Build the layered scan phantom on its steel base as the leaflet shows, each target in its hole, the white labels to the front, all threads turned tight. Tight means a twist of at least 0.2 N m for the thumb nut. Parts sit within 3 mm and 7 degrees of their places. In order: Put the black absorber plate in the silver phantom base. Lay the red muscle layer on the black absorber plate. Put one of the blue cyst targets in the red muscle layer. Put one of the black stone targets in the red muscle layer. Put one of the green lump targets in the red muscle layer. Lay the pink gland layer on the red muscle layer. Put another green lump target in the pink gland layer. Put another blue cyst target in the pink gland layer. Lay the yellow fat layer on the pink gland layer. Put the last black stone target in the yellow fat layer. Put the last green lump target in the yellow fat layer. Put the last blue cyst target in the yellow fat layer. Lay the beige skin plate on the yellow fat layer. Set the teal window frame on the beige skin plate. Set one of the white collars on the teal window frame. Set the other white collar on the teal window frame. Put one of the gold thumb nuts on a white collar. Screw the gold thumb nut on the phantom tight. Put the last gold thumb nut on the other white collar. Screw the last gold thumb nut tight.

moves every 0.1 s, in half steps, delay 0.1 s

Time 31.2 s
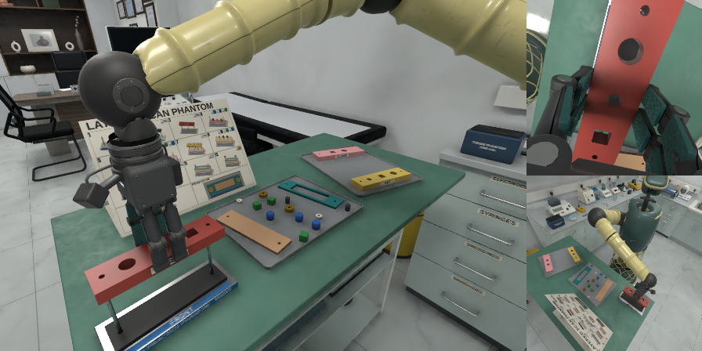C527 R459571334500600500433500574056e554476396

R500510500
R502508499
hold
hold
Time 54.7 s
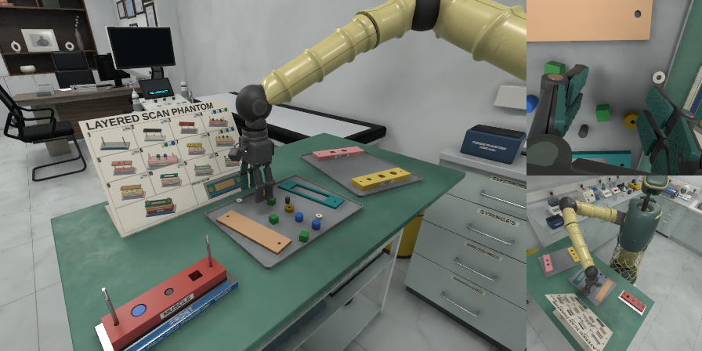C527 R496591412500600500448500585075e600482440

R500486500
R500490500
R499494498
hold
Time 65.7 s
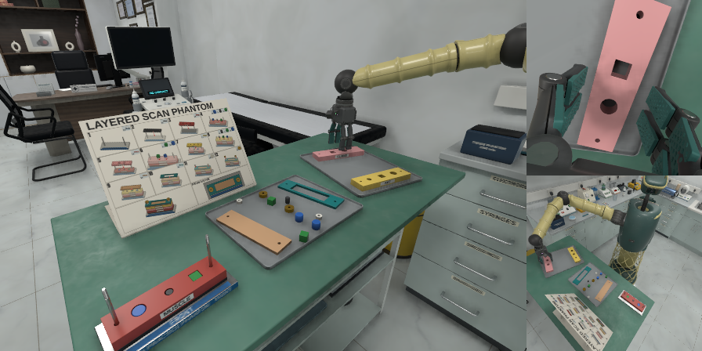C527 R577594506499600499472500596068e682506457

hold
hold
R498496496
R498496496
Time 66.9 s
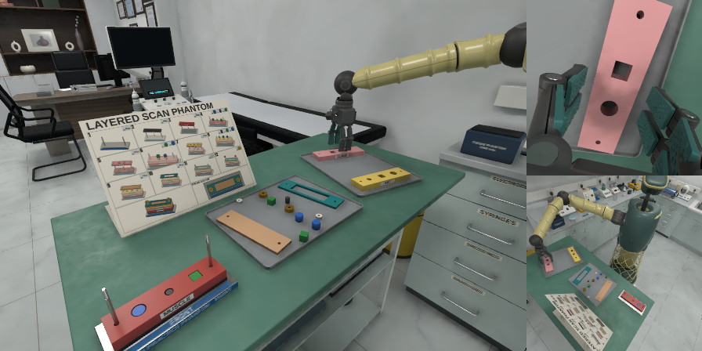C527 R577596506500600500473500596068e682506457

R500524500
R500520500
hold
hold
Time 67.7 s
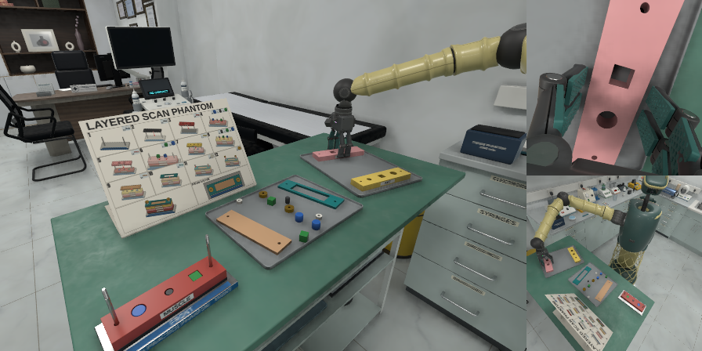C527 R577602506500600500473500596064e680507457

hold
hold
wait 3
R501500502
hold
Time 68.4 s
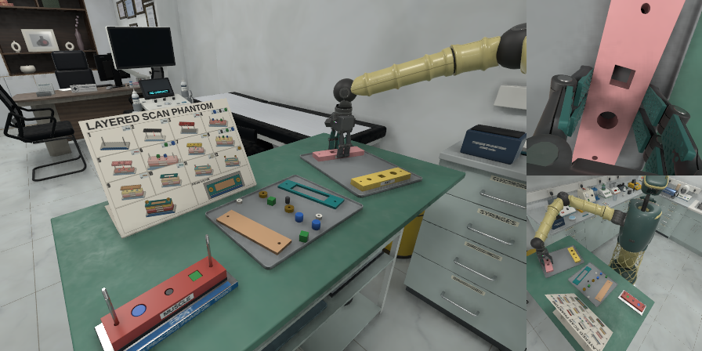C527 R577602506500600500473500596056e680507457

hold
hold
R498476496
R495454487e509494496
R472444455500498500500e503488497
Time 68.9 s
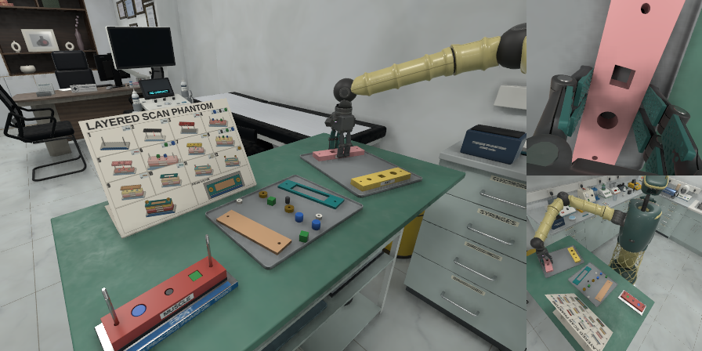C527 R577600506500600500473500596056e681507457

R452450418500494500500
R433460394502490499500
R428470381499490498500e461466499
R425474375499492498500e454468500
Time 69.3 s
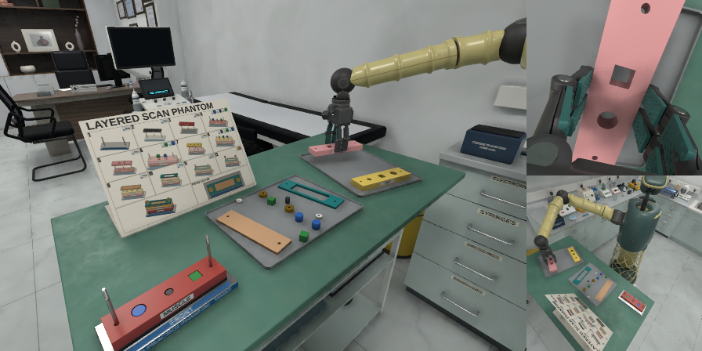C527 R569591492500600500469499595056e679502456

R427476374500492500500e452468499
R426476377498490501500e446466497
R428478381498490501500e439464495
R429480384498490501500e434464493
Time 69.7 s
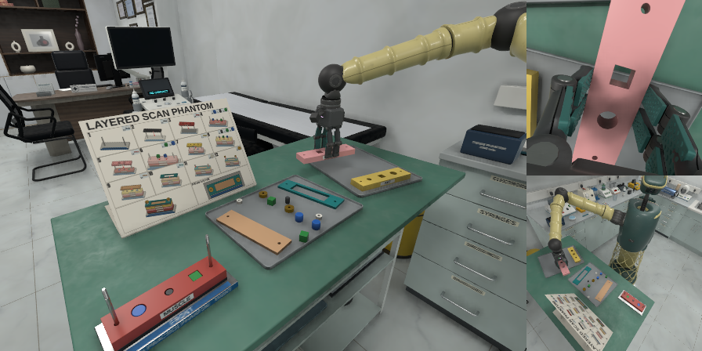C527 R553586466500600501463499593056e667493456

R433480387498490501500e428462489
R435482388496492502500e422462485
R432480385496492502500e417464483
R427476379498490501500e410460477
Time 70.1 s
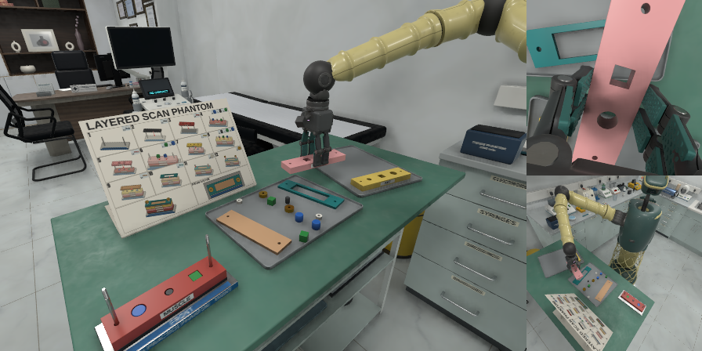C527 R539581442501600500457500590056e651485453

R427476379500490500500e406460473
R430478380501490502500e404464469
R430480382499490503500e405468464
R429480383498490501500e402470459
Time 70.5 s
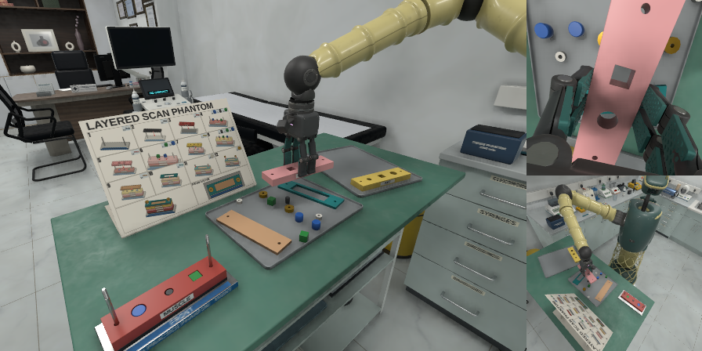C527 R523577417501600501451499587056e630476447

R428478381498492501500e402472453
R428476381498492501500e403474450
R430478380498490501500e403478445
R429480383498490501500e403482441
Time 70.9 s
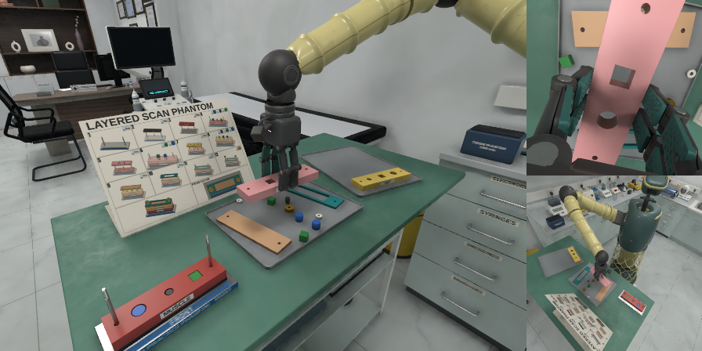C527 R508572392501600501445500584056e609470437

R429484383498492501500e404488438
R427488379499492503500e405492434
R429496378499490503500e405498429
R430500382498490501500e408504426
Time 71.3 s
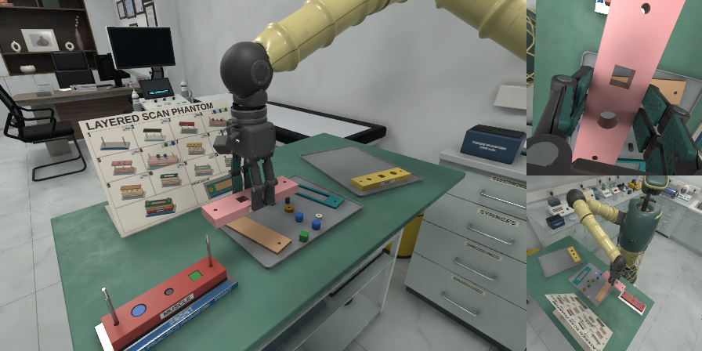C527 R493569367501600501440500580056e588466423

R433500387498492501500e412508426
R441500401499492503500e426510433
R450500417499492503500e441510442
R463498438e455508456
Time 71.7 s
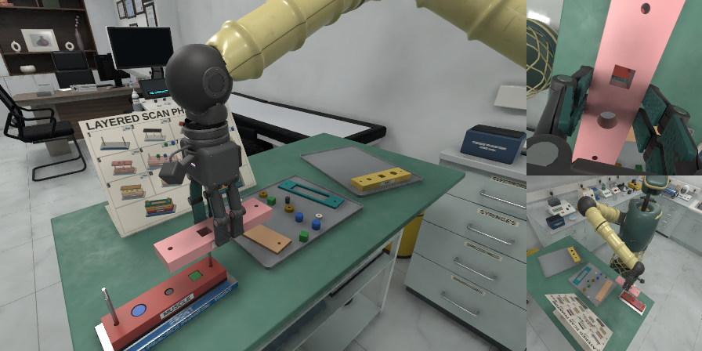C527 R479570343501600501434500576056e569468408

R473500457498498501500e470506469
R485500476e484504483
Re496502495
hold
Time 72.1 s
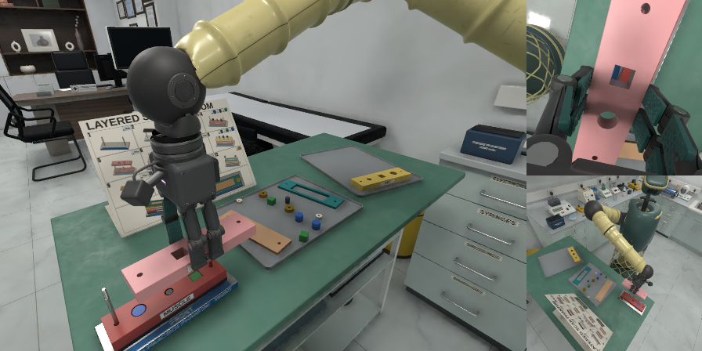C527 R473570333501600500433500574056e562469400

hold
R485500500
R466500501
R453502502
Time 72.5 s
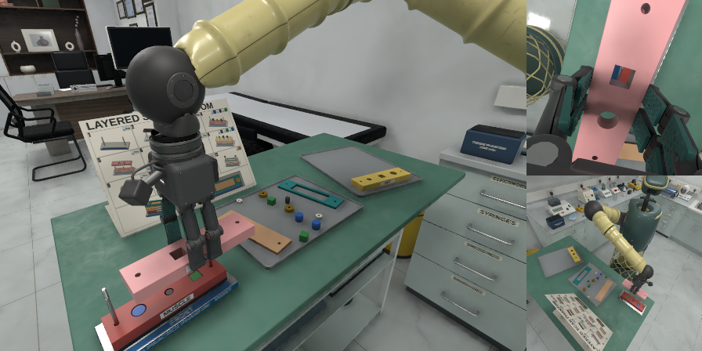C527 R472570333500600500433500574056e561470400

R449502502e473522483
R453502502e474524485
R460504502e479520485
R477506501
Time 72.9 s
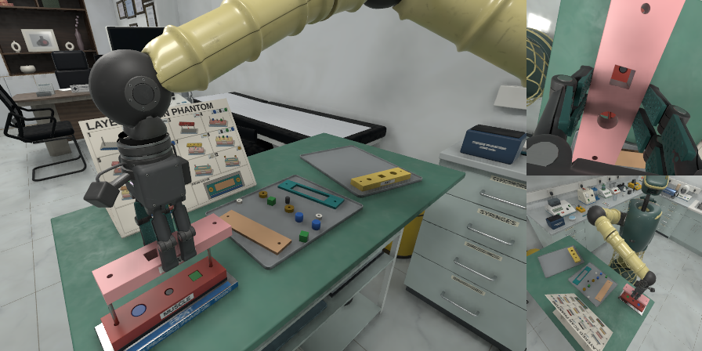C527 R462571334501600500433501574056e556474396

R494510500
R500510500
R502508499
R501506497
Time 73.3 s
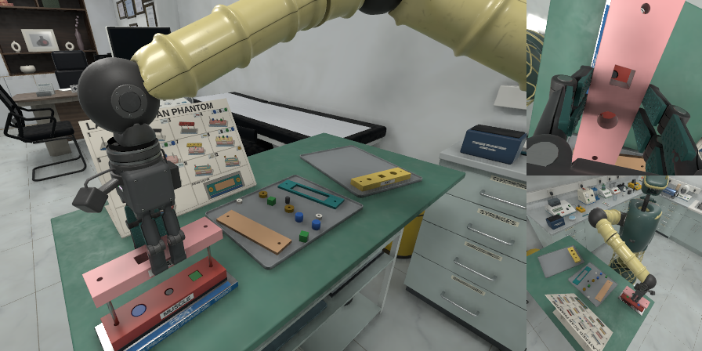C527 R459573334500600500433500574056e554476395

hold
R500498500
hold
hold
hold
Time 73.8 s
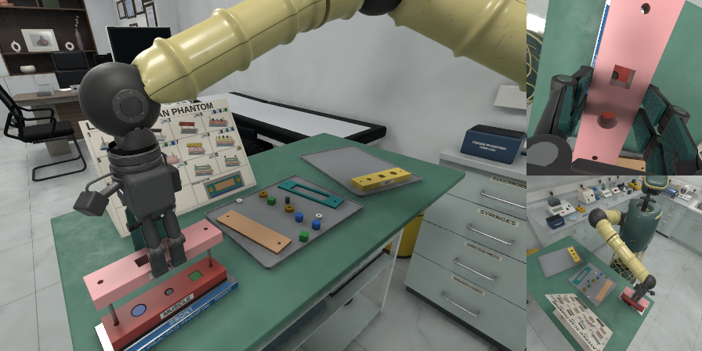C527 R458574334500600500433500574056e553477395

R502516499
R502534499
R500550500e488524503
R500556500e486530504
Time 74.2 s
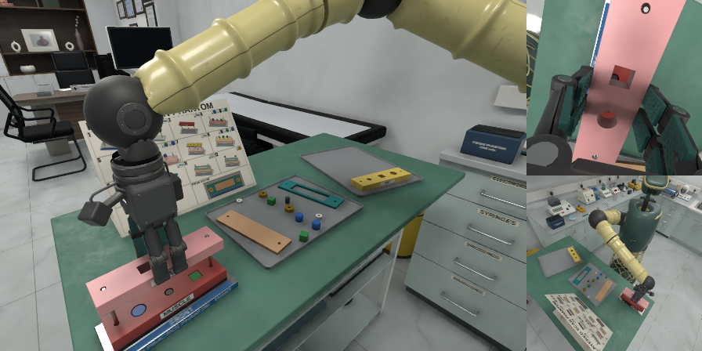C527 R459578334500600499433500574056e553478395

R500560500e482530499
R500546500e488520498
R502528499e493512499
R502516499e496510500
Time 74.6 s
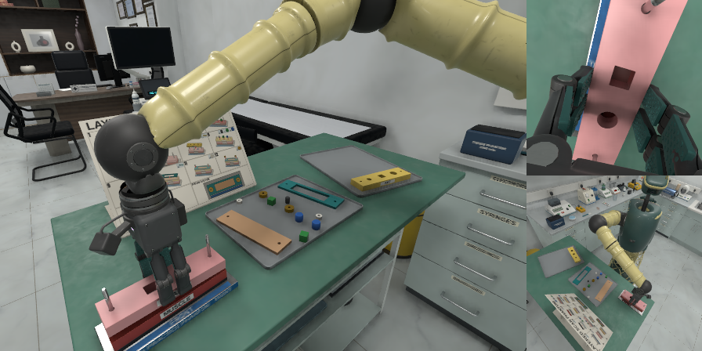C527 R459590334500600500433501574056e550484395

hold
R500506500
hold
R500502500
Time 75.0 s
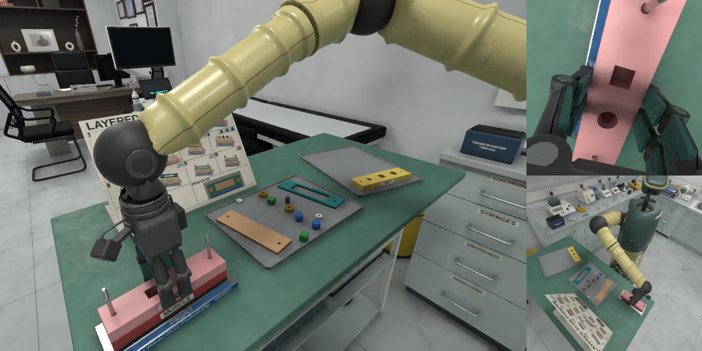C527 R459591334502600501433500574056e549485394

R500498500500500500500
hold
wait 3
R500500500500500500512
hold
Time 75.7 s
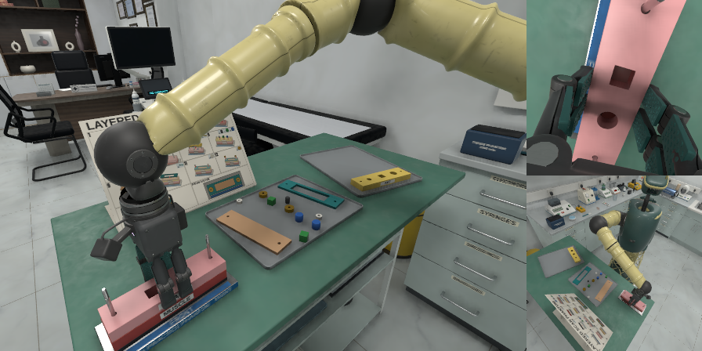C527 R459591334501600501433500574056e549485395

hold
hold
R501492497
R501472497499498503500
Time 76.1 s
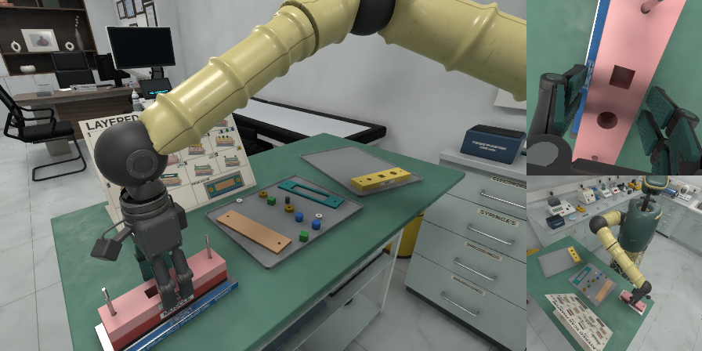C527 R459591334502600501433500574068e549485395

R502444499
R503412503e527460508
R519402514500498500486e539456520
R556432539500490500500e560458550
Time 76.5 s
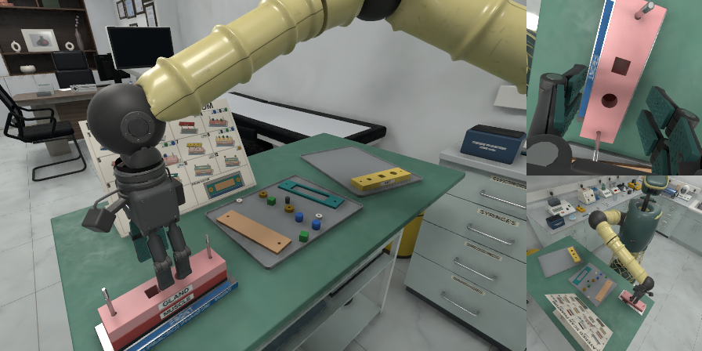C527 R459576335500600500432500573068e552479395

R591470561500482500474e578466576
R609492573499480498500e587476587
R612502574499480498490e590484586
R608514571499480498500e591494581
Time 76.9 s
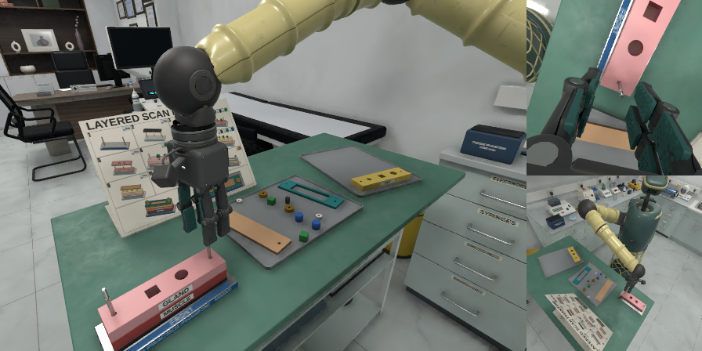C527 R479570348499600500424499564037e568471409

R606528570501480497500e587504576
R603548569501480497500e579516573
R597562565501482497500e572524567
R593566561501482497500e570528564
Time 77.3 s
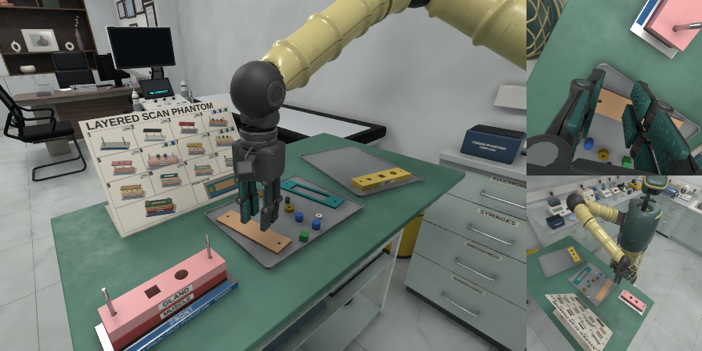C527 R501578362499600500415499552032e587471426

R587560557501484497500e567528556
R575552549499486498500e558526545
R560544540499488498500e547522534
R545532529501492497500e535518526
